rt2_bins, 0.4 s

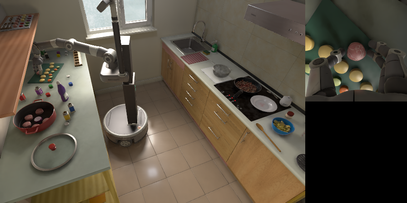R 878 -88 33, 21 17 -96, 63 -78 0, 65, tips 0 -45 176, 30 43 178, 0 43 178, -30 123 159. Base. Camera -294 1589 1122, -3 -73 -68, -100 4 0

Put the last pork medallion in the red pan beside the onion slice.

0 128 128 128 128 128 128 156 128 132 128 128 124 128 128 124 128 128 129 127 128 128 128
